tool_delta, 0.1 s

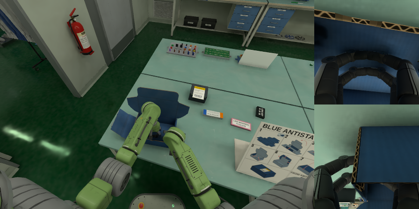R 97 759 356, 10 89 45, -98 2 18, 10, tips 18 -16 130, 18 10 125, -18 8 123, -18 -18 131. L -31 781 380, 0 100 0, -100 0 6, 0, tips 18 5 129, 18 -5 129, -18 -4 129, -18 7 129. Base. Head 0 52. Camera 1610, 0 78 62, 100 0 0

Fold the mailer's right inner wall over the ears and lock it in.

R500500501498500501501t500501501i500501506m500508508r500505500 L500500503500500500500t500481484i500529476m500528475r500472475 B500500500 E501500
